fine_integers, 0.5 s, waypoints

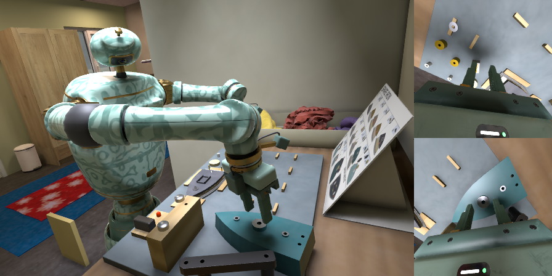R 681 -240 905, 8 15 -99, 87 -50 0, 44. L 498 134 891, 0 0 -100, 36 -93 0, 28. Base. Camera 824 -659 1226, -48 82 -31, 88 46 -13
68087,-23996,90484,-26386,-15201,-2251,4419,49816,13394,89136,30889,5681,17,2778,0,0,0

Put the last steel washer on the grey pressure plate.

68043,-23990,90508,-26388,-15203,-2251,4419,52187,22820,86891,30400,8012,52,2778,0,-4,-3
